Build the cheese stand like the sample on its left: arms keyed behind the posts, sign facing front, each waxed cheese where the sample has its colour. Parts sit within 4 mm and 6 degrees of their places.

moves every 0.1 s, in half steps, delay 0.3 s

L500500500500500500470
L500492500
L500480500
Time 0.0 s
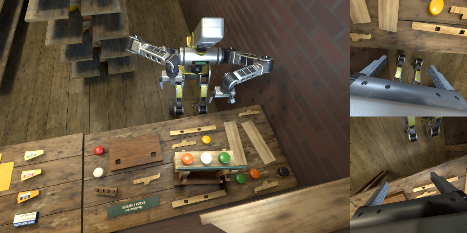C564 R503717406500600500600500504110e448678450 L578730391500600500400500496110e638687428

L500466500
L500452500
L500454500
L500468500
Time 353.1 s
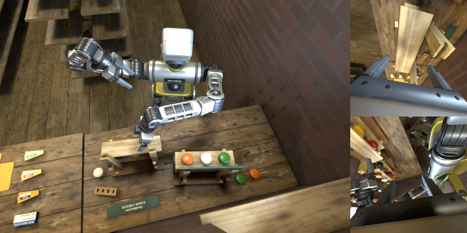C564 R456662376560580496502503600069e382670408 L468694317464592487514492401101e555659352

L606420499492500499500
L612430497490500500500
L616438496490500500500
L620448495492500499500
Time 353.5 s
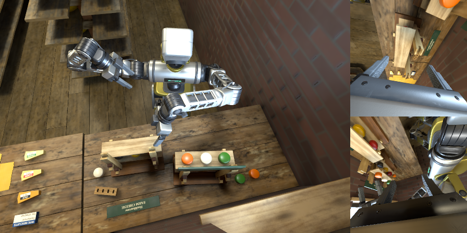C564 R456662376560580496502503600069e382670408 L489675317463591482514486402101e571652357

L623456495493500501500
L628470491493500501500
L631482492494498499500e578516535
L632498491496492498500e575520538
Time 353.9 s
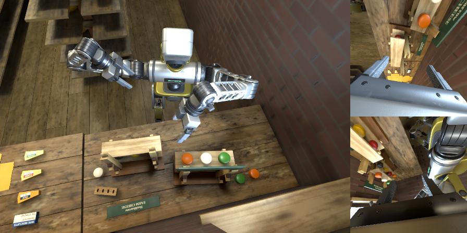C564 R456662376560580496502503600069e382670408 L514662316463590475514479403101e589651363

L631510489497486500500e575530538
L629526486500482503500e572540537
L626538485501478504500e568544538
L620552485502476503500e562548538
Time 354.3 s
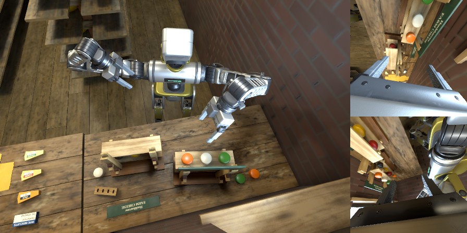C564 R456662376560580496502503600069e382670408 L542660314464588470518475405101e606656370

L616562483505474503500e557550537
L608574482507472505500e551552536
L602584481507470505500e545552538
L594592480507468505500
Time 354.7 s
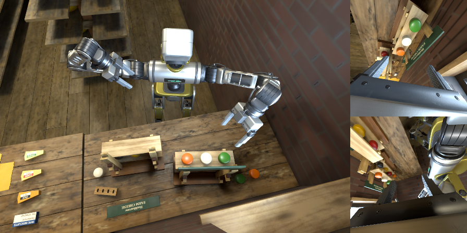C564 R456662376560580496502503600069e382670408 L568669311466587465534477409101e619666378

L588598479509468505500
L578604477509470505500
L572610475509470505500
L562614475509468505500
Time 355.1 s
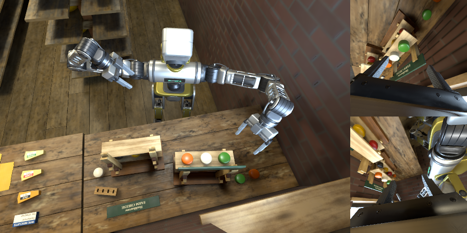C564 R456662376560580496502503600069e382670408 L589687307470588463554483418101e628677385

L556618474509468505500
L546618471507470505500
L541622468507472505500e500520497
L530624464504474505500
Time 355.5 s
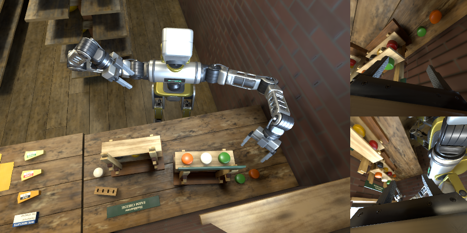C564 R456662376560580496502503600069e382670408 L604711301475589463572492431101e631686389

L522622463504474505500
L513618462502476503500
L506610462502480503500
L498586468500488503500
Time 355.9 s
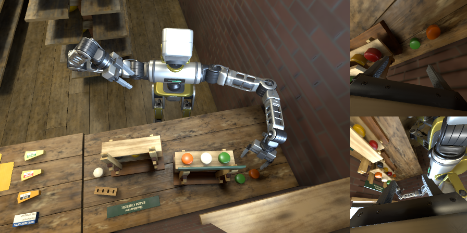C564 R456662376560580496502503600069e382670408 L612737294479590462585497447101e630691386

L495560474498494501500
L494544479497496500500
L494540482499496498500
L497526490500496500500
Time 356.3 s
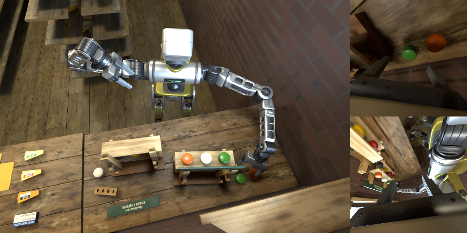C564 R456662376560580496502503600069e382670408 L613758287482590461591500458101e627696379

L499510496
hold
hold
L495514494500500500487
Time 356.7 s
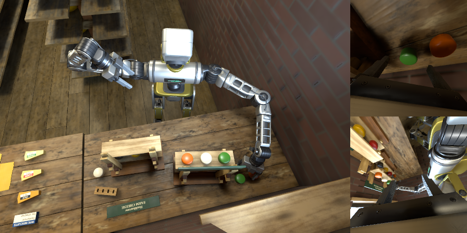C564 R456662376560580496502503600069e382670408 L612765284483590460592500460101e625698376

L492532486
L490548480
L490552477
L492542481
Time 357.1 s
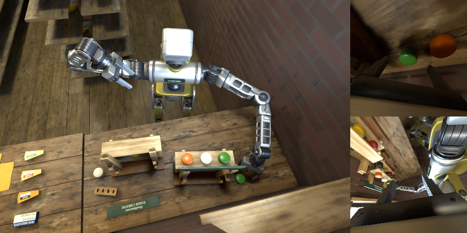C564 R456662376560580496502503600069e382670408 L611767283483590460592500460088e623700374

L495528487
L498512494
hold
hold
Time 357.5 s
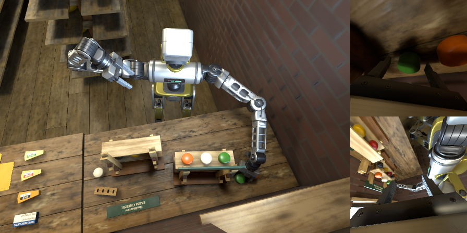C564 R456662376560580496502503600069e382670408 L609777279483590460592500460088e619704369

L500500500498500501463
hold
L500500500500500500500
hold
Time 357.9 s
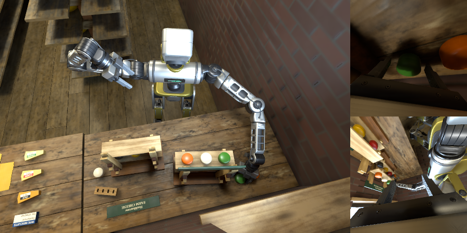C564 R456662376560580496502503600069e382670408 L609777278483590460592500460087e619704369

hold
L500500500500500500495
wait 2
L500484500
L498464501
L504432505e514460512
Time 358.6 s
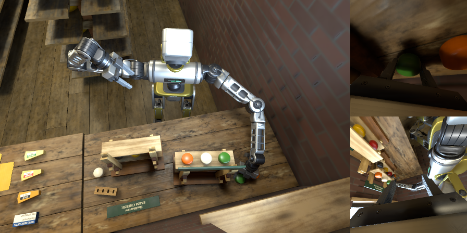C564 R456662376560580496502503600069e382670408 L609778278483590460592500460056e619705369

L509406511e521452524
L509384518497500500500
L507376525
L501370530494500499500
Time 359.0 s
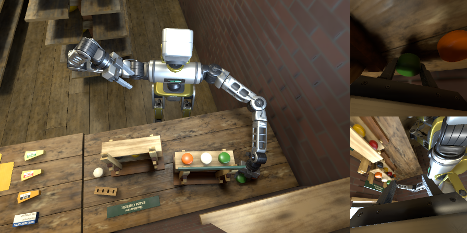C564 R456662376560580496502503600069e382670408 L610765279483590460592500460056e622698372

L492370532494502499500
L482374532494502499500
L473376534494500499500
L460380536493498501500
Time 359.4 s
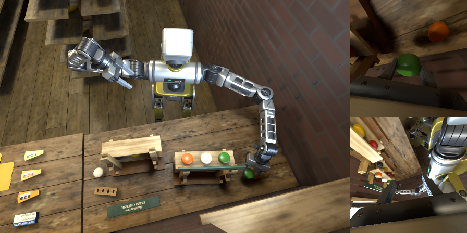C564 R456662376560580496502503600069e382670408 L611741285484589457592498461056e628689381

L450384539492498499500e506470523
L435394541493496501500
L422404543493492501500
L408416541493490501500
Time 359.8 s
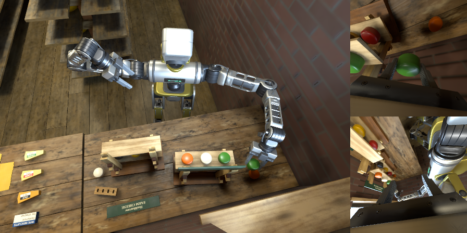C564 R456662376560580496502503600069e382670408 L604715292484586452592495461056e630684387

L400428540494488499500
L391442539496488501500
L386452539497486502500e469450471
L382468537497486502500e460444465
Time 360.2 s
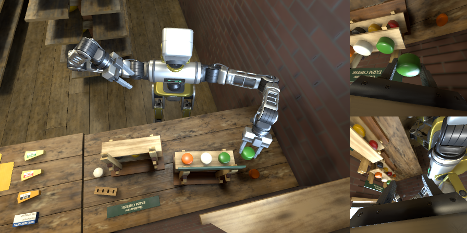C564 R456662376560580496502503600069e382670408 L587695301487583446594493467056e628677386

L377480535498486501500e450444458
L373492533500486503500e436444451
L372500531502486503500e425444450
L373510529502486503500
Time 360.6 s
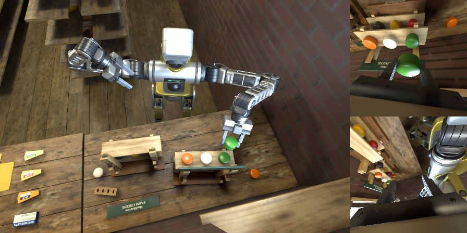C564 R456662376560580496502503600069e382670408 L563687310493582443597493477056e620666379

L374516525504488505500
L375524522505490503500
L375532522507492505500
L375540519508496504500e391480461
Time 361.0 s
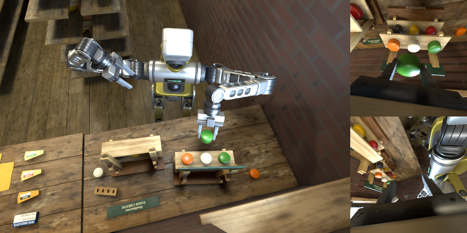C564 R456662376560580496502503600069e382670408 L535687316498582444599494487056e602655368

L377544515507498502500
L378550509507500502500
L380556505
L389560498504500502500
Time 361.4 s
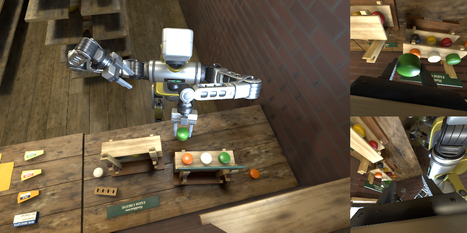C564 R456662376560580496502503600069e382670408 L509695321499585448600497492056e578651359

L400562492504500502500
L424558484
L447550481
L471536479
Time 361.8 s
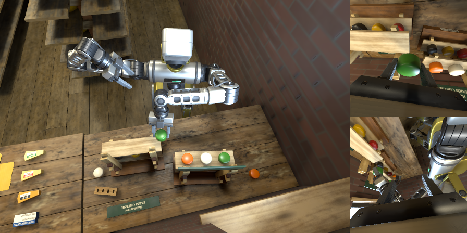C564 R456662376560580496502503600069e382670408 L484707322498587452600498493056e555656354

L485526481
L496514488
L499504496
hold
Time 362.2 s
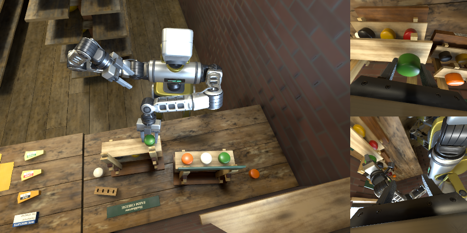C564 R456662376560580496502503600069e382670408 L474717318498588452600498492056e546662352

hold
L502508499
L500516497501500502500
L500516497
L502512499
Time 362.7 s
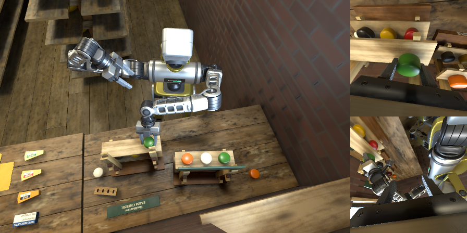C564 R456662376560580496502503600069e382670408 L474718317497588452600498492056e546662352

hold
L502502499
hold
hold
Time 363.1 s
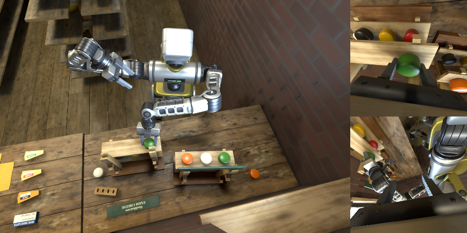C564 R456662376560580496502503600069e382670408 L474721317497588452600499492056e547664351

L500502500500500500513
hold
hold
hold
hold
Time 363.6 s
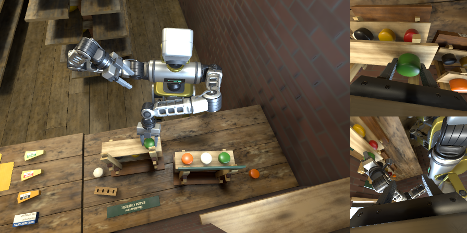C564 R456662376560580496502503600069e382670408 L474721316497588452600499492069e547664351

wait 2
R491502489500500500519 L499488508
R482506474 L500472516
R463516450501504502500 L501452527
R449524428501508504500 L506438533
R437534412502514506500 L524436527501498502500
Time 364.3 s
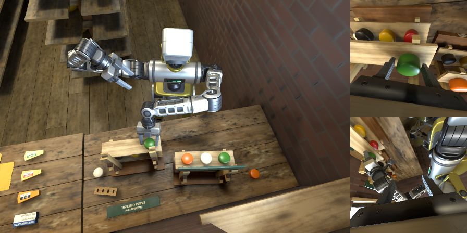C564 R454663373560580496502503600088e382670408 L474719318497588452600499492069e547662352

R430542405502520509500 L550444515504496505500
R428548401503524510500 L582460502507492509500
R426550403501526512500 L609474496510490513500
R426554403501528512500e501502489 L625492494511488514500e633504508
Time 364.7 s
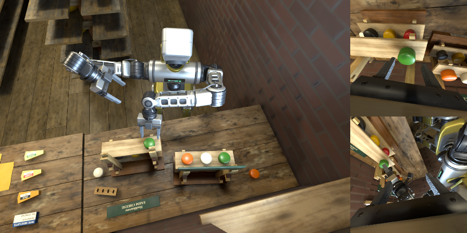C564 R441670356557582492511502599088e382673405 L479706324496588453600501493069e553656354

R426558405501530512500e503500488 L627504497511486514500
R427560410500530510500e503502485 L626516503512486516500
R427566410500532510500 L626526508511486514500
R428570414499532511500 L619532513511488511500
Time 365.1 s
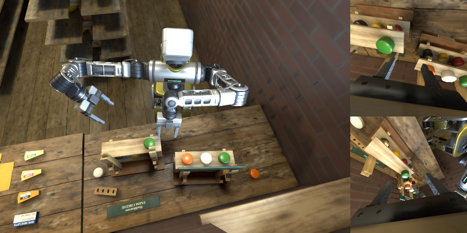C564 R425681336548586484530501595088e382674402 L504703323490591459599512502069e580656356

R429574419497532510500 L610534518510490510500
R430580423499534508500 L592534520508494507500
R432588426498534507500 L572530520505496503500
R437596432497532505500 L547522514
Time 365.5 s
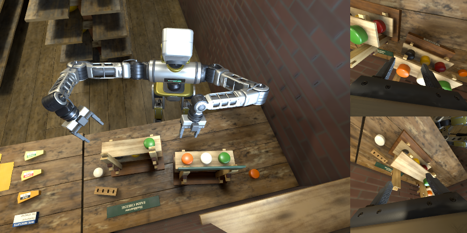C564 R410696318537589474551504586088e383676398 L529709325485592465597521512069e606666364

R442600442498532504500 L527512509
R450608453498532504500e500520487 L512506503
R459614461498530501500e500522490 L506502501
R471620469499526498500e500528487
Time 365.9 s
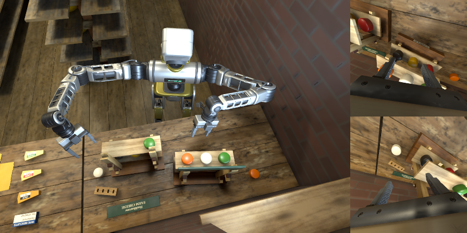C564 R396716304527590467569506572088e383680394 L540714328483593466596522514069e617672371

R483622475501524494500e503528485
R497620480502520493500
R505610483502518493500
R509590485502512496500
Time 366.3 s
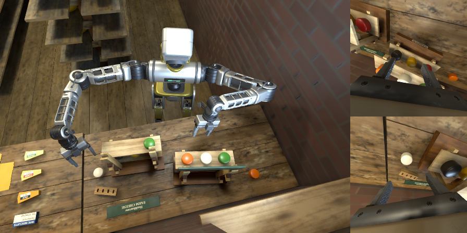C564 R389744297521590462583504556088e384685390 L541714328484593467597522514069e617672372

R509566485500508497500
R510546487500506497500
R509534488
R505518493500502500500
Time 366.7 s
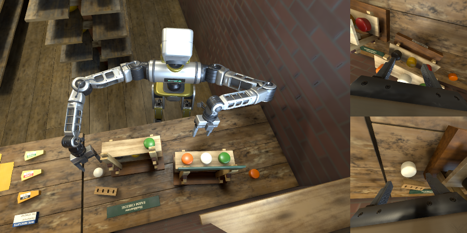C564 R391760294521590462587501549088e386691385 L541714328484593467597522514069e617672372

R500506497
hold
hold
R504514492
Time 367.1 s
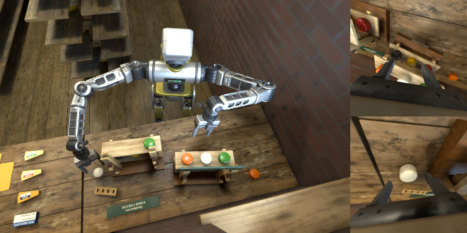C564 R392765293520590462588500547088e387693382 L541714328484593467597522514069e617672372

R507530487
R510548480
R511552479499502498500
R511544481
R506526488500500500500
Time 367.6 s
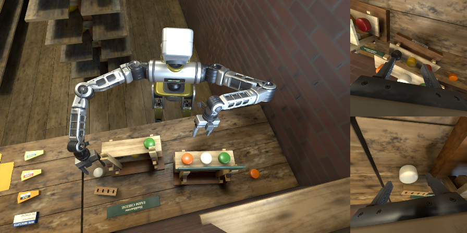C564 R393769291520590462588500547088e389696378 L541714328484593467597522514069e617672372

R503512495
hold
hold
hold
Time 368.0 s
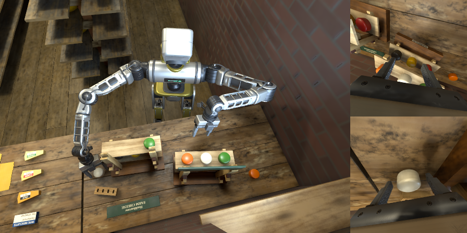C564 R395777287521590462588500547088e392700374 L541714328484593467597522514069e617672372

hold
R500500500500500500463
hold
hold
R500500500
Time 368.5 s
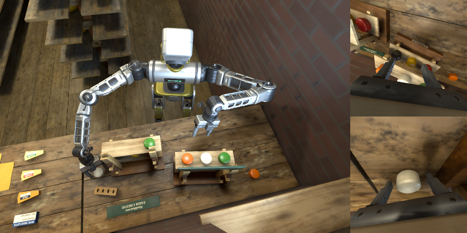C564 R395778288521590462588500547081e392700374 L541714328484593467597522514069e617672372

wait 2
R500484500
R500464500
R498430504
R495402509
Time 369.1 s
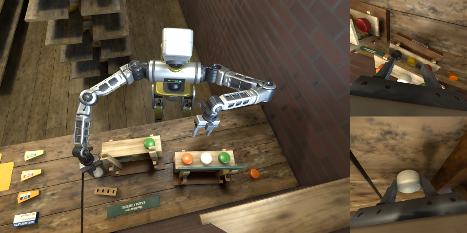C564 R395777288521590462588500547056e392699375 L541714328484593467597522514069e617672372

R492380519
R492374529
R497372538e477452551
R503372543502500499500e481458550
